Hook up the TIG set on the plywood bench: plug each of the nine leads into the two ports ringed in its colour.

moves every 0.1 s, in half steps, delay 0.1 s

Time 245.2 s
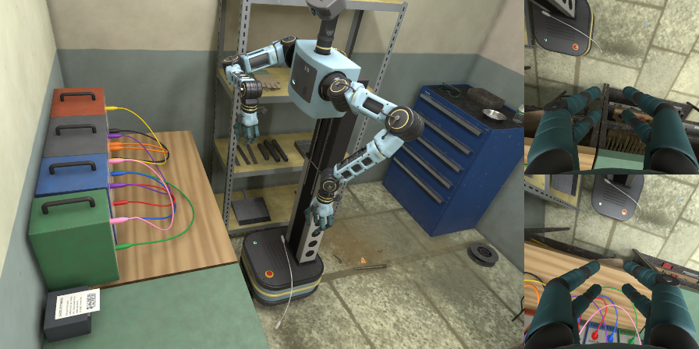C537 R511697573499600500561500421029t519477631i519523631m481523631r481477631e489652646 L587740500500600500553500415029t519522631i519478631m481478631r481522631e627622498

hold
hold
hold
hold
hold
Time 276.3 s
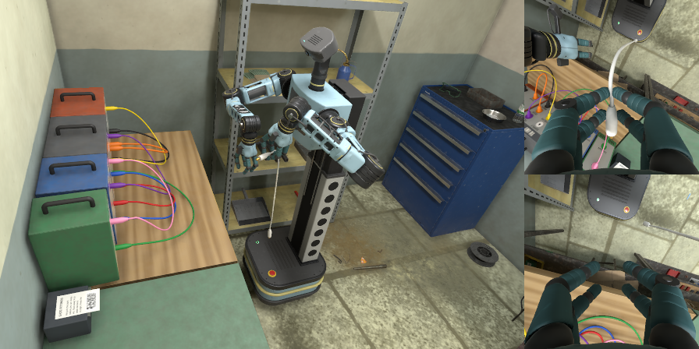C537 R513734574500600500561500421029t519477631i519523631m481523631r481477631e493690647 L533678524477594525565534432000t519507630i519491629m481486631r481514631e609664490

R501446501e500446497 L503446503e500446500
R501448501e500448497 L501446501e500448500
R501448501e500450497 L501448501e497450500
R501450504e500452500 L501448504e497452500
R501450504e500452500 L501450504e497454500
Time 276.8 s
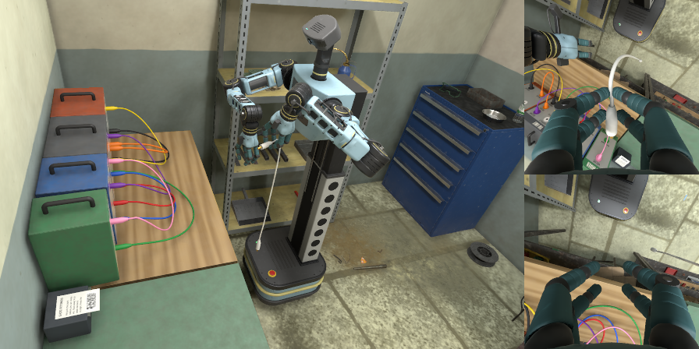C537 R513722574500600500561500421029t519477631i519523631m481523631r481477631e493678647 L533666524477594525565534432000t519507630i519491629m481486631r481514631e609652490

R501452504e501452499 L501452504e500454500
R501450501e501450499 L503450503e500450500
R501448501e501448499 L503446503e500448500
R501444501e500446497 L503442503e497446500
R501448504e500448500 L501446504e497448500
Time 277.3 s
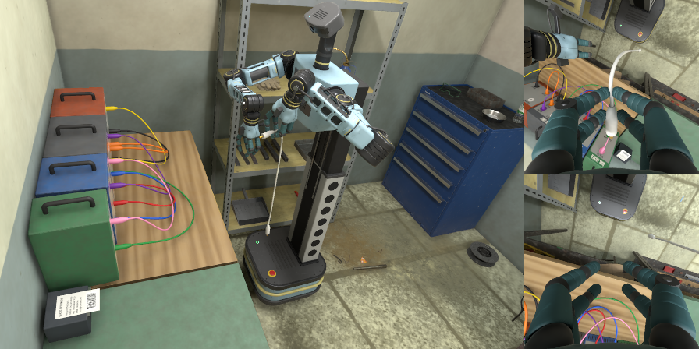C537 R513711574500600500561500421029t519477631i519523631m481523631r481477631e493667647 L533655524477594525565534432000t519507630i519491629m481486631r481514631e609641490

R501450504e500450500 L501450504e500448500
R501456504e500452500 L501456504e503450500
R503460503e501456499 L503460503e504454502
R501468501e501462499 L503466503e503462500
R501476501e501472499 L503474503e500472500
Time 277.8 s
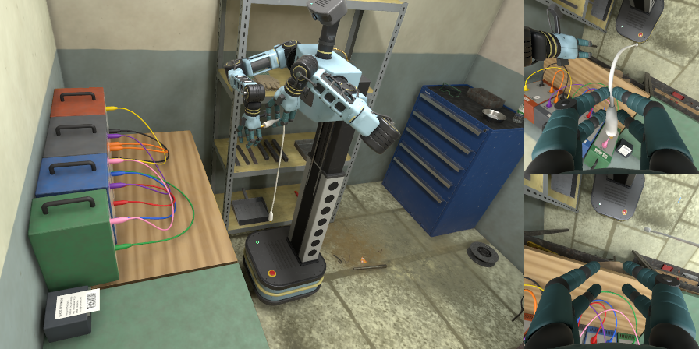C537 R513700574500600500561500421029t519477631i519523631m481523631r481477631e493656647 L533645524477594525565534432000t519507630i519491629m481486631r481514631e610630490

R500484503 L500482503e500484500
R501490504 L500490503
hold
hold
hold
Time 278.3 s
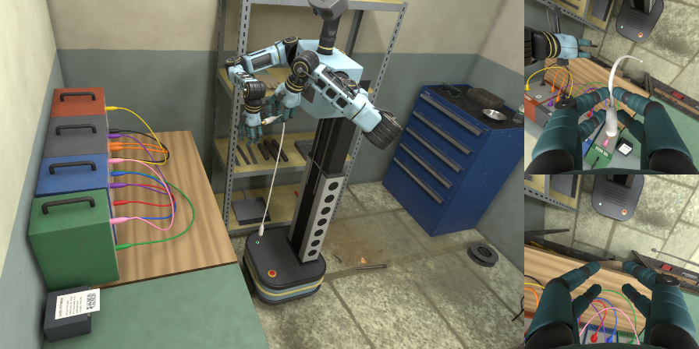C537 R513698574500600500561500421029t519477631i519523631m481523631r481477631e493652647 L533643524477594525565534432000t519507630i519491629m481486631r481514631e610626490

hold
hold
hold
hold
hold
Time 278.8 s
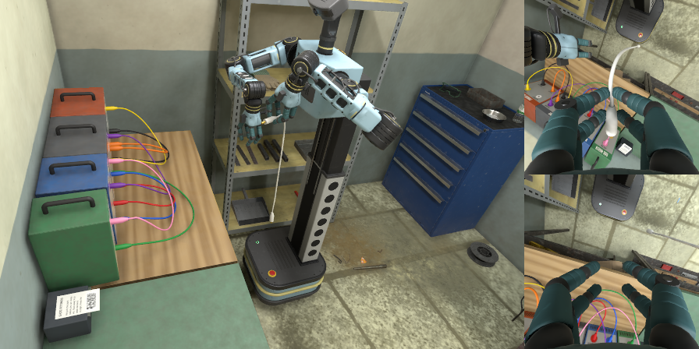C537 R514698574500600500561500421029t519477631i519523631m481523631r481477631e493652647 L533642524477594525565534432000t519507630i519491629m481486631r481514631e610626490

hold
hold
hold
B501500500
B503500500
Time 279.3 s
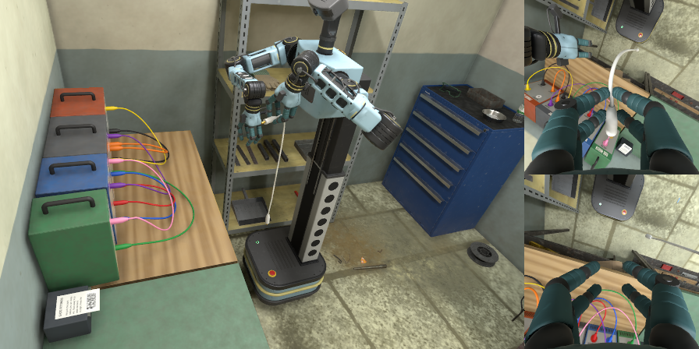C537 R513698574500600500561500421029t519477631i519523631m481523631r481477631e493652647 L533642524477594525565534432000t519507630i519491629m481486631r481514631e610626490

B505499500
B506499500
B507499500
B508499500
B509499500
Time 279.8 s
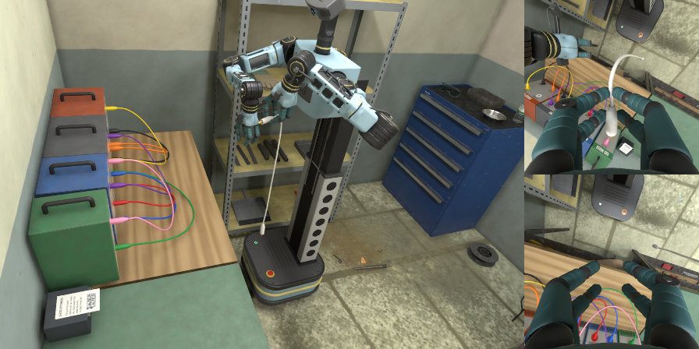C537 R510698573500600500561500421029t519477631i519523631m481523631r481477631e490652647 L530642523477594525565534432000t519507630i519491629m481486631r481514631e607626490

B509499500
B509498500
B510498500
B510499500
B510499500
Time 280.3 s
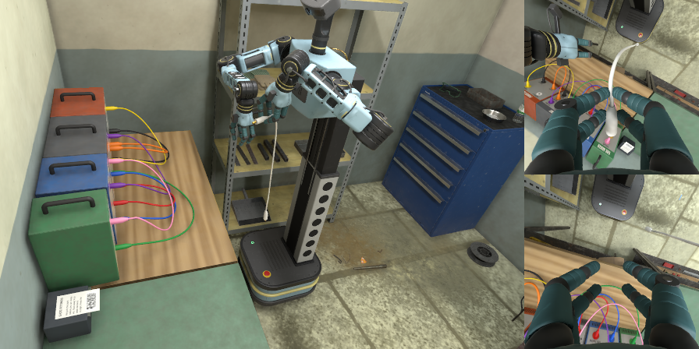C537 R505698572500600500561500421029t519477631i519523631m481523631r481477631e485652646 L525642522477594525565534432000t519507630i519491629m481486631r481514631e603626489

B509498500
B508499500
B507499500
B506499500
B504499500
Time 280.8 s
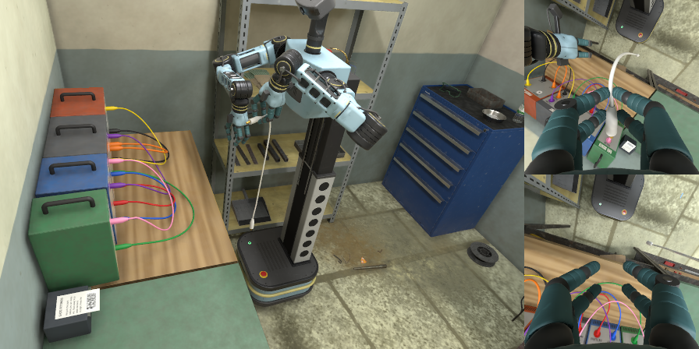C537 R501698571500600500561500421029t519477631i519523631m481523631r481477631e481652644 L520642521477594525565534432000t519507630i519491629m481486631r481514631e598626488

B502500500
hold
B501500500
B502500500
B504499500
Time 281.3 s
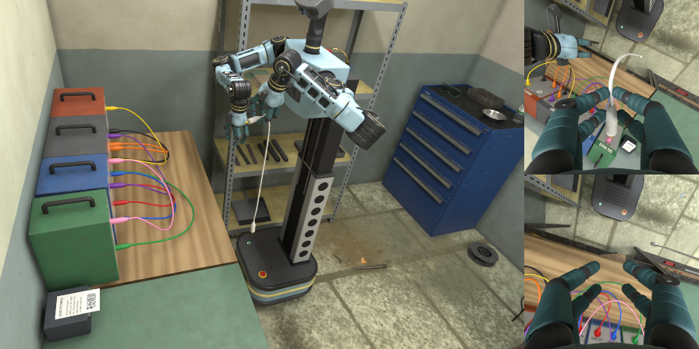C537 R500698571500600500561500421029t519477631i519523631m481523631r481477631e479652644 L519642521477594525565534432000t519507630i519491629m481486631r481514631e597626487

B505499500
B506499500
B507499500
B509499500
B509499500
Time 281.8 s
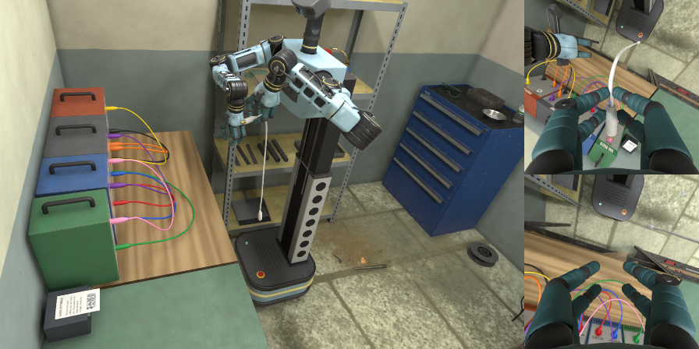C537 R496698570500600500561500421029t519477631i519523631m481523631r481477631e477652644 L516642520477594525565534432000t519507630i519491629m481486631r481514631e594626487

B510498499
B510498499
B510499500
B510499500
B509499500
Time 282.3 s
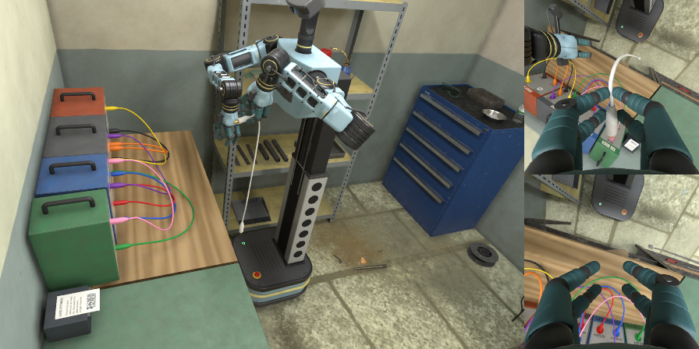C537 R491698569500600500561500421029t519477631i519523631m481523631r481477631e471652643 L510642519477594525565534432000t519507630i519491629m481486631r481514631e588626486

B508499500
B508499500
B507499500
B506499500
B504499500
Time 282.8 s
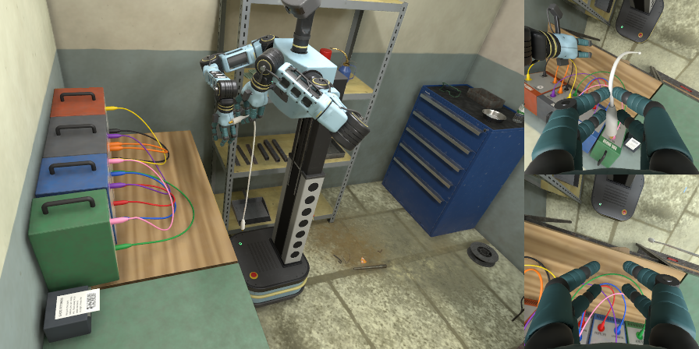C537 R487698568500600500561500421029t519477631i519523631m481523631r481477631e467652641 L506642518477594525565534432000t519507630i519491629m481486631r481514631e584626485

B503499500
hold
hold
B502500500
B504500500
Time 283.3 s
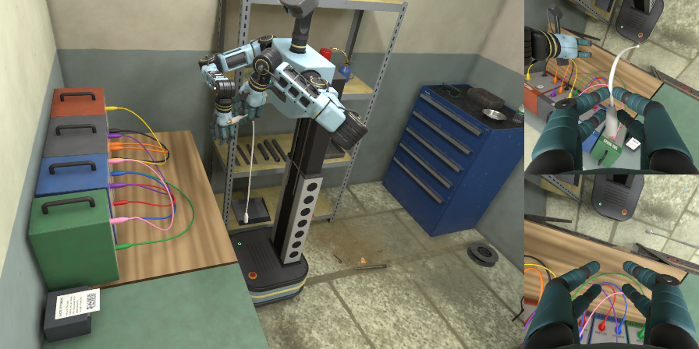C537 R486698568500600500561500421029t519477631i519523631m481523631r481477631e465652641 L505642518477594525565534432000t519507630i519491629m481486631r481514631e582626484

B505499500
B506499500
B507499500
B508499500
B509499500
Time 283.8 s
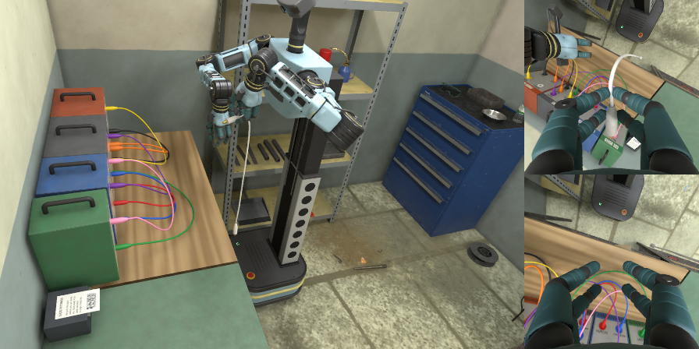C537 R482698567500600500561500421029t519477631i519523631m481523631r481477631e462652641 L501642517477594525565534432000t519507630i519491629m481486631r481514631e579626484

B510499500
B510498500
B510498500
B510498500
B510499500
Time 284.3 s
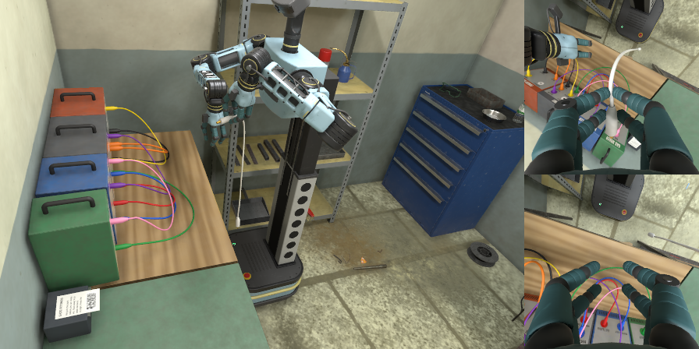C537 R477698566500600500561500421029t519477631i519523631m481523631r481477631e457652640 L496642516477594525565534432000t519507630i519491629m481486631r481514631e574626483

B509499500
B508499500
B506499500
B505499500
B504499500
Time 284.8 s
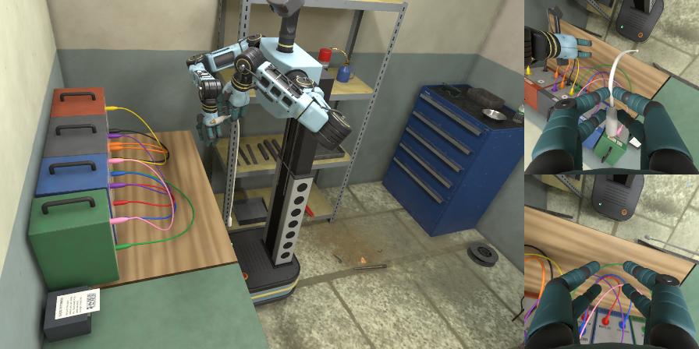C537 R473698565500600500561500421029t519477631i519523631m481523631r481477631e453652638 L492642515477594525565534432000t519507630i519491629m481486631r481514631e570626482

B503500500
hold
hold
B502499500
B504499500
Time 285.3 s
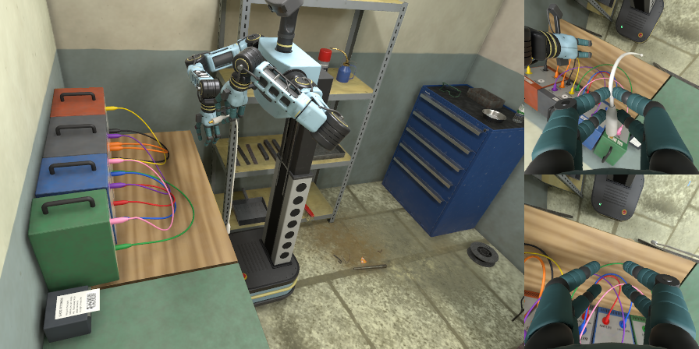C537 R472698565500600500561500421029t519477631i519523631m481523631r481477631e451652638 L491642515477594525565534432000t519507630i519491629m481486631r481514631e569626481

B505499500
B506499500
B508499500
B509499500
B509499500
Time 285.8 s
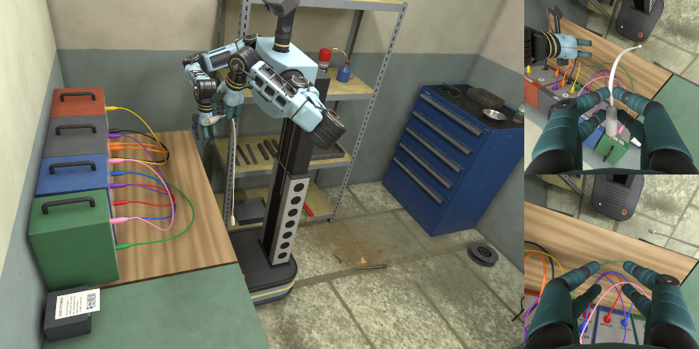C537 R468698564500600500561500421029t519477631i519523631m481523631r481477631e448652638 L487642514477594525565534432000t519507630i519491629m481486631r481514631e565626481

B509499500
B510499500
B510498500
B510498500
B509499500
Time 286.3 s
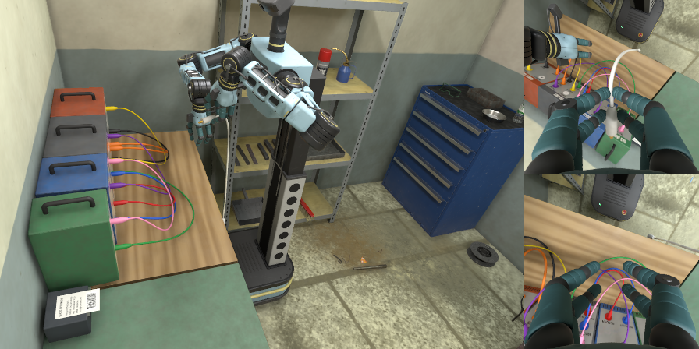C537 R463698563500600500561500421029t519477631i519523631m481523631r481477631e443652636 L482642513477594525565534432000t519507630i519491629m481486631r481514631e560626480

B509499500
B508499500
B507499500
B505499500
B504499500
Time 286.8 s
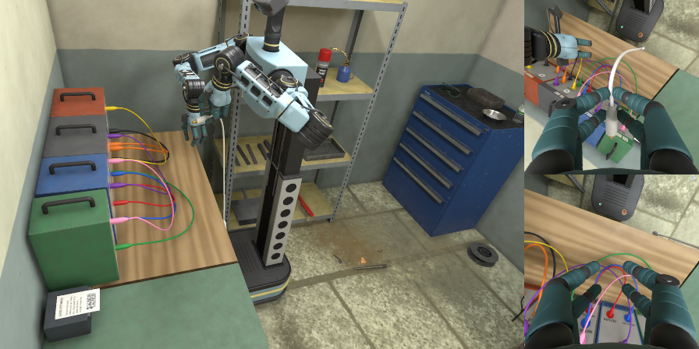C537 R459698562500600500561500421029t519477631i519523631m481523631r481477631e439652635 L478642512477594525565534432000t519507630i519491629m481486631r481514631e556626479

B503500500
hold
hold
B502499500
B504499500
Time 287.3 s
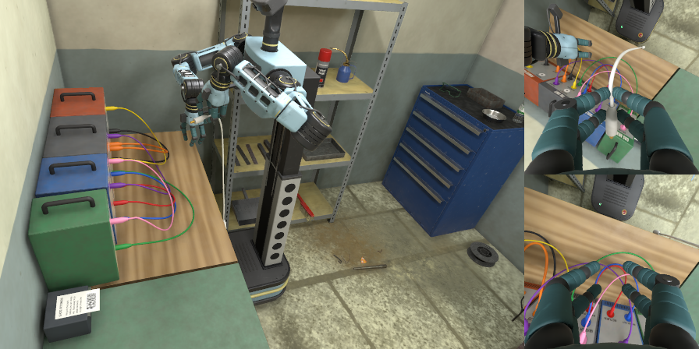C537 R458698562500600500561500421029t519477631i519523631m481523631r481477631e437652635 L477642512477594525565534432000t519507630i519491629m481486631r481514631e554626478

B505499500
B506499500
B507499500
B508499500
B509499500
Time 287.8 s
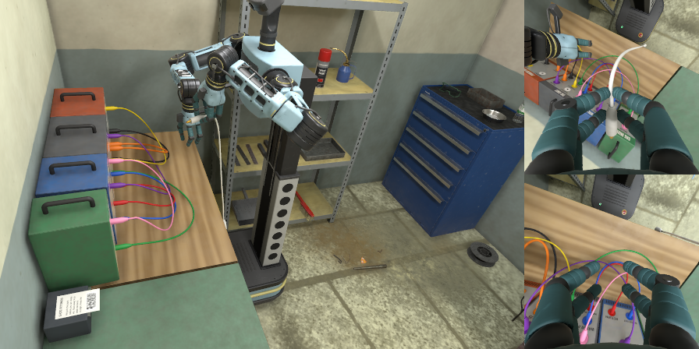C537 R454698561500600500561500421029t519477631i519523631m481523631r481477631e435652635 L473642511477594525565534432000t519507630i519491629m481486631r481514631e551626478

B510499500
B510498499
B510498499
B510499500
B510499500
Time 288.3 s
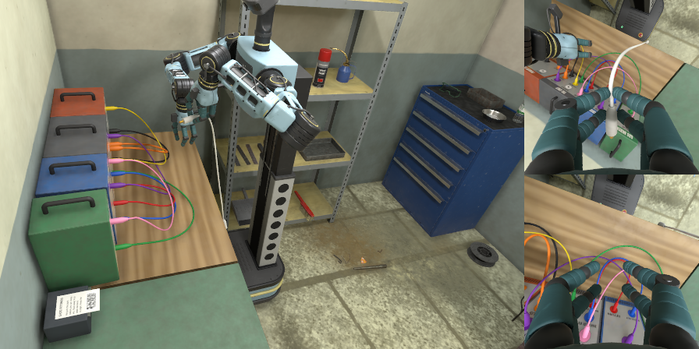C537 R449698560500600500561500421029t519477631i519523631m481523631r481477631e429652634 L468642510477594525565534432000t519507630i519491629m481486631r481514631e546626477

B509499500
B508499500
B506499500
B505499500
B504499500
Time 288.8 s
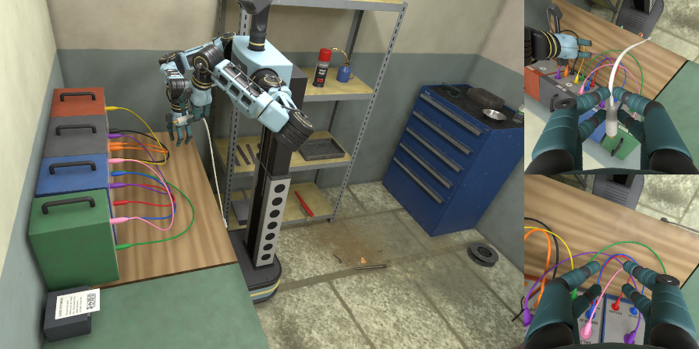C537 R445698559500600500561500421029t519477631i519523631m481523631r481477631e425652633 L464642509477594525565534432000t519507630i519491629m481486631r481514631e542626476

B503499500
hold
hold
B502500500
B504500500
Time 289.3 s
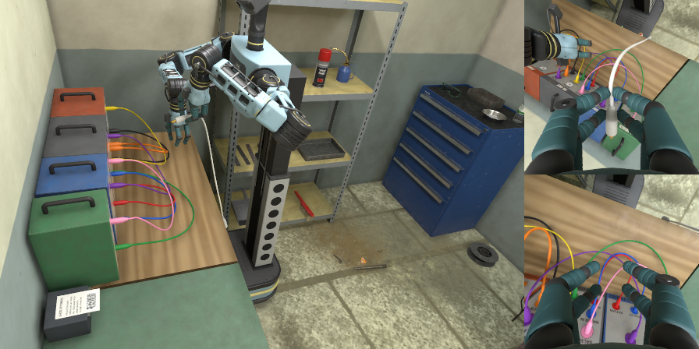C537 R444698559500600500561500421029t519477631i519523631m481523631r481477631e423652632 L463642509477594525565534432000t519507630i519492629m481486631r481514631e540626475

B505500500
B506499500
B508499500
B509499500
B509498500
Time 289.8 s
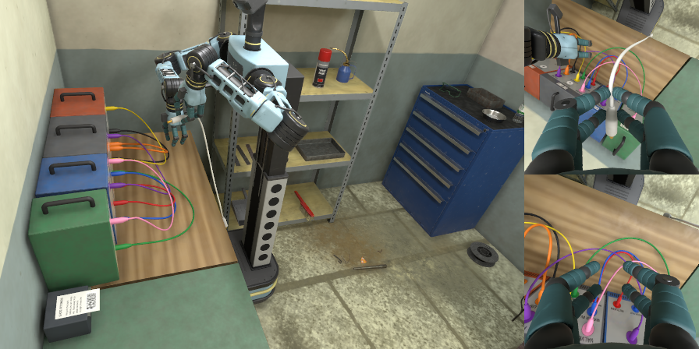C537 R440698558500600500561500421029t519477631i519523631m481523631r481477631e421652632 L459642508477594525565534432000t519507630i519492629m481486631r481514631e537626475

B510498500
B510499500
B510499500
B509498500
B509498500
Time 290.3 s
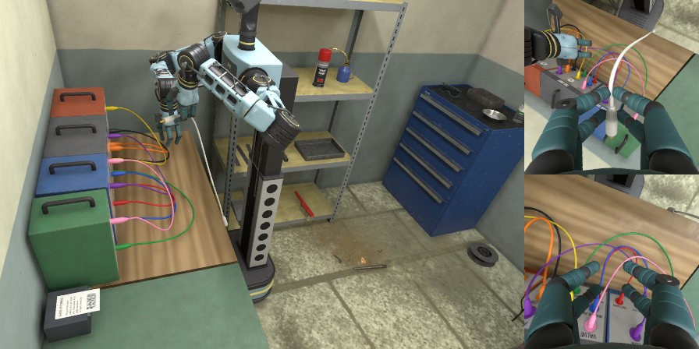C537 R435698557500600500561500421029t519477631i519523631m481523631r481477631e415652630 L454642507477594525565534432000t519507630i519492629m481486631r481514631e532626473

B509499500
B508499500
B506499500
B505499500
B504500500
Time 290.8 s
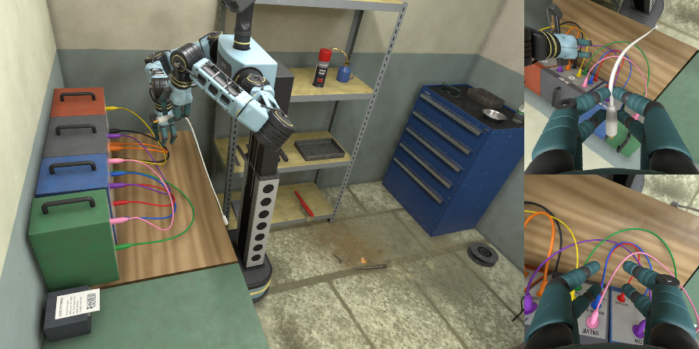C537 R431698556500600500561500421029t519477631i519523631m481523631r481477631e411652630 L450642506477594525565534432000t519507630i519492629m481486631r481514631e528626473

hold
hold
B502499500
B505499500
B507499500
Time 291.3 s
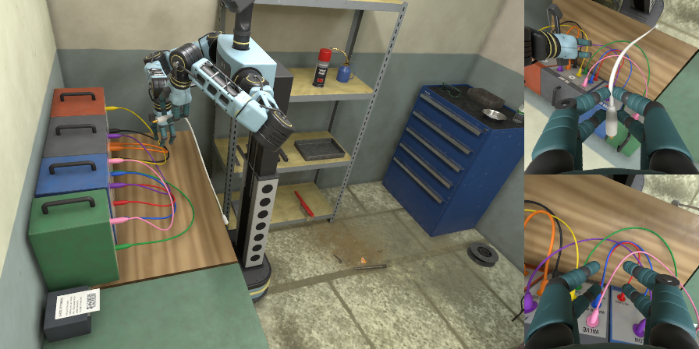C537 R430698556500600500561500421029t519477631i519523631m481523631r481477631e410652629 L449642506477594525564534432000t519507630i519492629m481486631r481514631e526626472

B508499500
B509499500
B509499500
B507499500
B505499500
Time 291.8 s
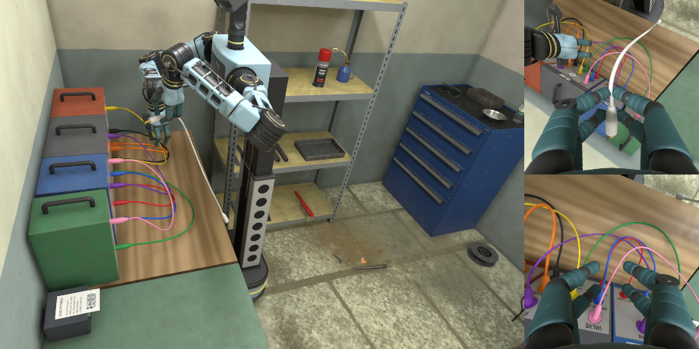C537 R425698555500600500561500421029t519477631i519523631m481523631r481477631e405652628 L444642505477594525565534432000t519507630i519492629m481486631r481514631e522626471

B503499500
hold
hold
hold
hold
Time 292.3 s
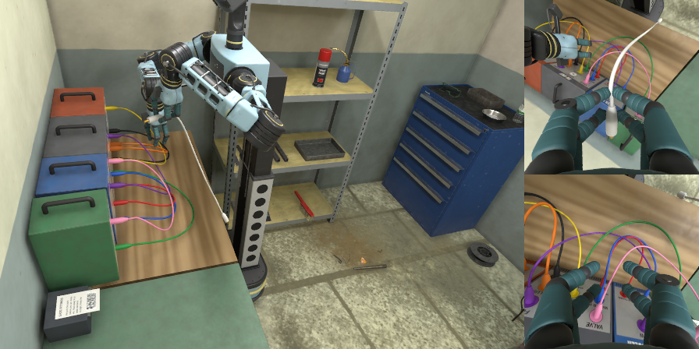C537 R424698555500600500561500421029t519477631i519523631m481523631r481477631e404652628 L443642505477594525565534432000t519507630i519492629m481486631r481514631e520626471

hold
hold
hold
R498500515500504500500 L501494507
R493500528500508500500 L500488508
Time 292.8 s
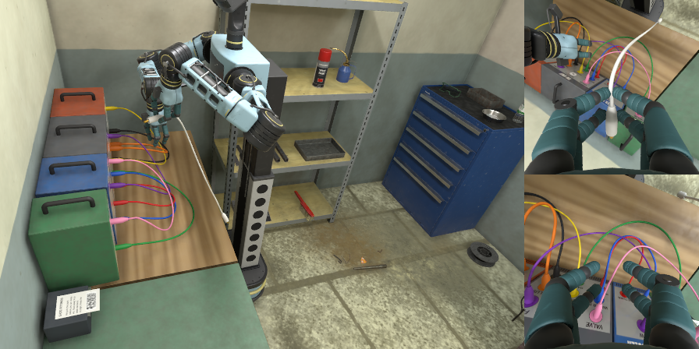C537 R424698555500600500561500421029t519477631i519523631m481523631r481477631e404652628 L443642505477594525565534432000t519507630i519492629m481486631r481514631e520626471

R485500552500516500500 L495480513501502501500
R476500574500524500500 L491470517503504503500
R467502599500532500500 L485460525503506503500
R460502616500538500500 L480452535504506504500
R459504626500540500500 L477452549504508504500
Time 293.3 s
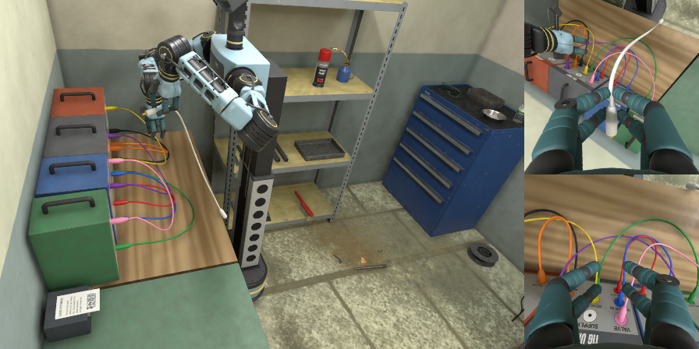C537 R419698569500600500547500412029t519477631i519523631m481523631r481477631e401653641 L441636508476593527562536431000t519507630i519492629m481486631r481514631e516626470

R459504629501542499500 L474456563504508504500
R459504629501542499500 L472468575503510503500
R459502626501542499500 L474480584501512501500
R457502627503542500500 L476490588500512500500
R457502627503542500500 L478496591500510500500e426482514
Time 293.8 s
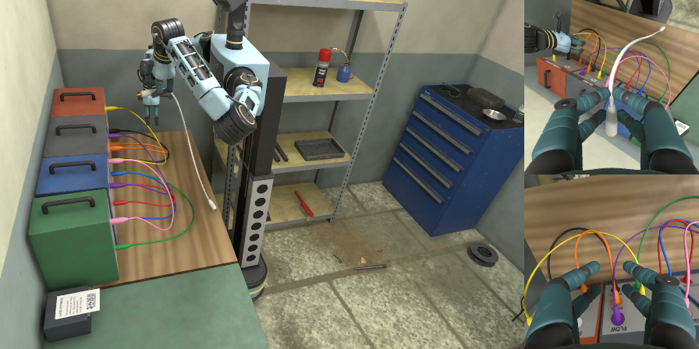C537 R409699597500600499517499401029t519477631i519523631m481523631r481477631e404653671 L435629523477592531556539427000t519507630i519492629m481486631r481514631e500623470

R457504627501542501500 L483498593500508500500
R460504625500542500500 L487498594500508500500
R465502615500538500500 L491500593500508500500
R468502598501532499500 L492500592500506500500
R479502571503524500500 L494500590500504500500
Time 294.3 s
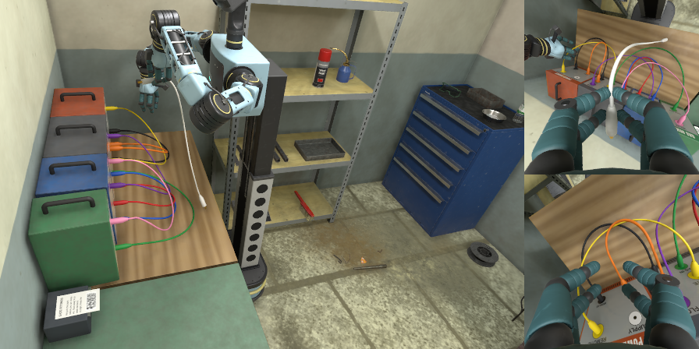C537 R400700624500600499485499401029t519477631i519523631m481523631r481477631e418644697 L431629544479593531552538423000t519507630i519492629m481486631r481514631e483619475

R486500546503516500500 L494498590500504500500
R494498522 L495498592499506499500
R498498510 L495500592e437470550
L497500590500504500500
L497498590500504500500
